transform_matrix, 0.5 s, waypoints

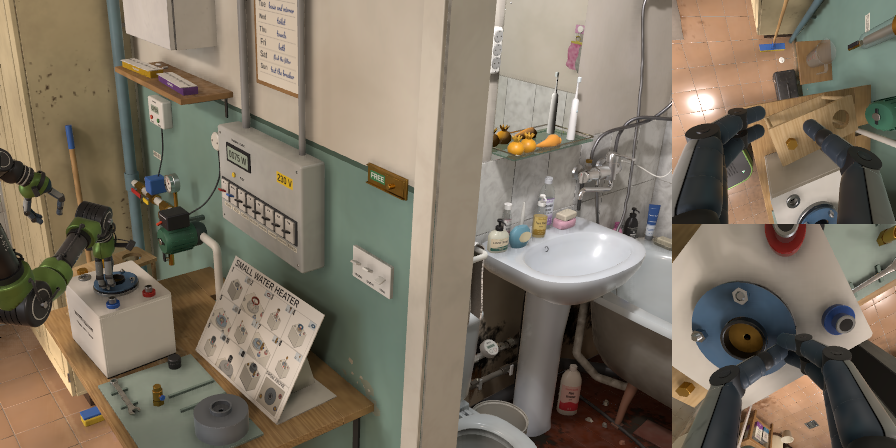R 513 68 237, 0 0 -100, -66 -75 0, 0, tips 0 -5 142, 12 1 143, -12 6 145. L 550 440 321, 31 14 -94, 87 -44 22, 42, tips 0 30 146, 12 -28 146, -12 -29 147. Base. Camera -408 -1610 1207, 68 62 -40, 67 -74 1
right matrix: 0.750 -0.662 -0.003 0.513 -0.662 -0.750 -0.003 0.068 0.000 0.004 -1.000 0.237; gripper: 0.000; thumb: 0.000 -0.005 0.142; index: 0.012 0.001 0.143; middle: -0.012 0.006 0.145
left matrix: 0.381 0.870 0.313 0.550 0.887 -0.439 0.142 0.440 0.261 0.223 -0.939 0.321; gripper: 0.042; thumb: 0.000 0.030 0.146; index: 0.012 -0.028 0.146; middle: -0.012 -0.029 0.147
base: 0.000 0.000 0.000

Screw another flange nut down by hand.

right matrix: 0.970 -0.244 0.001 0.512 -0.244 -0.970 -0.004 0.069 0.002 0.004 -1.000 0.239; gripper: 0.014; thumb: 0.000 -0.016 0.145; index: 0.012 0.015 0.146; middle: -0.012 0.015 0.147
left matrix: 0.381 0.870 0.313 0.550 0.887 -0.440 0.143 0.440 0.262 0.223 -0.939 0.322; thumb: 0.000 0.030 0.145; index: 0.012 -0.029 0.146
